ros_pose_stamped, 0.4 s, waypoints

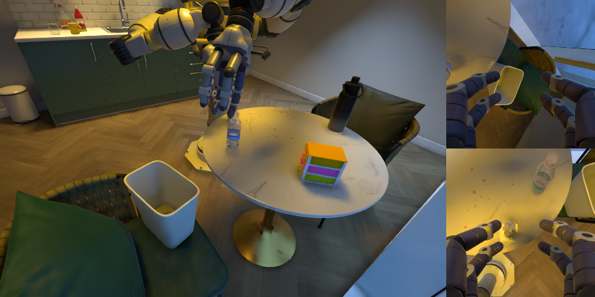R 700 13 910, 30 17 -94, 53 -85 1, 87, tips 29 -56 235, 29 56 235, -29 56 235, -29 -57 235. L 1050 -24 1012, 51 -24 -83, 79 -26 56, 96, tips 29 60 235, 29 -61 235, -29 -61 234, -29 61 234. Camera 1674 -49 1293, -81 6 -58, 4 100 4
right_pose: {position: {x: 0.7003, y: 0.0126, z: 0.9095}, orientation: {x: -0.946, y: -0.274, z: -0.170, w: 0.042}}
right_gripper: {position: 0.0873}
right_thumb: {thumb_x: 0.0295, thumb_y: -0.0564, thumb_z: 0.2346}
right_index: {index_x: 0.0295, index_y: 0.0564, index_z: 0.2348}
right_middle: {middle_x: -0.0295, middle_y: 0.0563, middle_z: 0.2347}
right_ring: {ring_x: -0.0295, ring_y: -0.0572, ring_z: 0.2348}
left_pose: {position: {x: 1.0503, y: -0.0243, z: 1.0119}, orientation: {x: 0.779, y: 0.553, z: 0.148, w: 0.256}}
left_gripper: {position: 0.0955}
left_thumb: {thumb_x: 0.0294, thumb_y: 0.0605, thumb_z: 0.2345}
left_index: {index_x: 0.0295, index_y: -0.0607, index_z: 0.2346}
left_middle: {middle_x: -0.0295, middle_y: -0.0611, middle_z: 0.2344}
left_ring: {ring_x: -0.0295, ring_y: 0.0609, ring_z: 0.2343}

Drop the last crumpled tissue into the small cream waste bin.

right_pose: {position: {x: 0.6997, y: 0.0425, z: 0.8663}, orientation: {x: -0.945, y: -0.272, z: -0.174, w: 0.049}}
right_gripper: {position: 0.0869}
right_thumb: {thumb_x: 0.0295, thumb_y: -0.0557, thumb_z: 0.2349}
right_index: {index_x: 0.0295, index_y: 0.0567, index_z: 0.2348}
right_middle: {middle_x: -0.0295, middle_y: 0.0566, middle_z: 0.2348}
right_ring: {ring_x: -0.0295, ring_y: -0.0572, ring_z: 0.2351}
left_pose: {position: {x: 1.0171, y: 0.0884, z: 1.0271}, orientation: {x: 0.816, y: 0.534, z: 0.148, w: 0.165}}
left_gripper: {position: 0.0959}
left_thumb: {thumb_x: 0.0294, thumb_y: 0.0600, thumb_z: 0.2348}
left_index: {index_x: 0.0295, index_y: -0.0610, index_z: 0.2346}
left_middle: {middle_x: -0.0295, middle_y: -0.0614, middle_z: 0.2345}
left_ring: {ring_x: -0.0295, ring_y: 0.0611, ring_z: 0.2344}
